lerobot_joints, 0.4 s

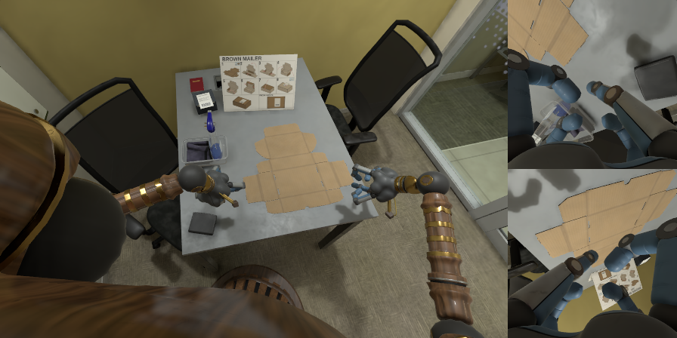R joints 77 28 -85 94 60 -78 -62, 638 -228 165, 21 56 -80, 28 75 60, 15, tips 0 0 179, 35 0 132, 0 34 132, -34 0 132. L joints -75 -53 42 132 24 -71 75, 417 266 169, 31 -12 -94, -84 -49 -22, 15, tips 0 0 178, 34 0 132, 0 -35 132, -34 0 132. Torso joints 552. Base. Head 20 60. Camera 95 24 1030, 47 17 -87, 34 -94 0
{"right_j1.pos": 77.3, "right_j2.pos": 27.9, "right_j3.pos": -84.7, "right_j4.pos": 93.8, "right_j5.pos": 60.1, "right_j6.pos": -77.5, "right_j7.pos": -61.9, "right_grip.pos": 8, "right_thumb_x.pos": 0.0, "right_thumb_y.pos": -0.1, "right_thumb_z.pos": 179.1, "right_index_x.pos": 34.6, "right_index_y.pos": 0.2, "right_index_z.pos": 132.1, "right_middle_x.pos": -0.1, "right_middle_y.pos": 34.4, "right_middle_z.pos": 132.0, "right_ring_x.pos": -34.3, "right_ring_y.pos": 0.1, "right_ring_z.pos": 132.0, "left_j1.pos": -75.2, "left_j2.pos": -52.5, "left_j3.pos": 42.5, "left_j4.pos": 131.9, "left_j5.pos": 23.9, "left_j6.pos": -70.6, "left_j7.pos": 74.9, "left_grip.pos": 8, "left_thumb_x.pos": 0.0, "left_thumb_y.pos": 0.3, "left_thumb_z.pos": 178.3, "left_index_x.pos": 34.0, "left_index_y.pos": 0.0, "left_index_z.pos": 132.1, "left_middle_x.pos": 0.1, "left_middle_y.pos": -34.7, "left_middle_z.pos": 132.2, "left_ring_x.pos": -34.0, "left_ring_y.pos": -0.1, "left_ring_z.pos": 132.1, "t1.pos": 552.1, "forward.pos": 0.0, "left.pos": 0.0, "turn_left.pos": 0.0, "pan.pos": 19.9, "tilt.pos": 59.8}

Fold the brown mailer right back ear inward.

{"right_j1.pos": 77.2, "right_j2.pos": 27.9, "right_j3.pos": -84.7, "right_j4.pos": 93.9, "right_j5.pos": 60.1, "right_j6.pos": -77.5, "right_j7.pos": -61.8, "right_grip.pos": 8, "right_thumb_x.pos": 0.0, "right_thumb_y.pos": 0.0, "right_thumb_z.pos": 179.1, "right_index_x.pos": 34.7, "right_index_y.pos": 0.2, "right_index_z.pos": 132.0, "right_middle_x.pos": 0.0, "right_middle_y.pos": 34.6, "right_middle_z.pos": 132.6, "right_ring_x.pos": -34.4, "right_ring_y.pos": 0.1, "right_ring_z.pos": 131.9, "left_j1.pos": -75.1, "left_j2.pos": -52.6, "left_j3.pos": 42.5, "left_j4.pos": 131.8, "left_j5.pos": 24.0, "left_j6.pos": -70.5, "left_j7.pos": 74.8, "left_grip.pos": 8, "left_thumb_x.pos": 0.0, "left_thumb_y.pos": 0.3, "left_thumb_z.pos": 178.5, "left_index_x.pos": 34.1, "left_index_y.pos": 0.0, "left_index_z.pos": 132.0, "left_middle_x.pos": 0.1, "left_middle_y.pos": -34.6, "left_middle_z.pos": 132.0, "left_ring_x.pos": -34.1, "left_ring_y.pos": -0.1, "left_ring_z.pos": 132.0, "t1.pos": 552.1, "forward.pos": 48.5, "left.pos": -100.8, "turn_left.pos": 9.5, "pan.pos": 19.9, "tilt.pos": 59.8}
